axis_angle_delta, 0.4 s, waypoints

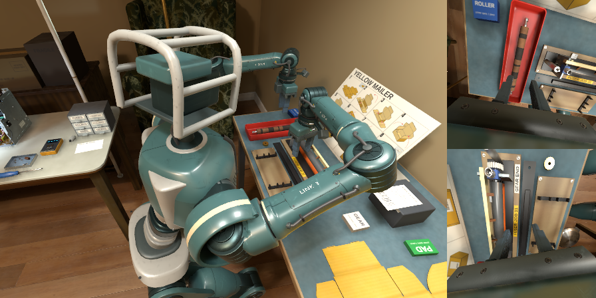R 429 26 117, 0 -1 -100, -100 -9 0, 44. L 502 266 143, 1 0 -100, -20 -98 0, 35. Base. Camera -46 -460 679, 26 71 -66, 93 -37 -3

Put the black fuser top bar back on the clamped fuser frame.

right position: -0.8 2.3 -0.5; rotation: 0.02 -0.02 -1.00 16.3
left position: 0.0 -0.1 0.0; rotation: -0.48 -0.88 -0.05 0.2
base: 0.0 0.0 0.0
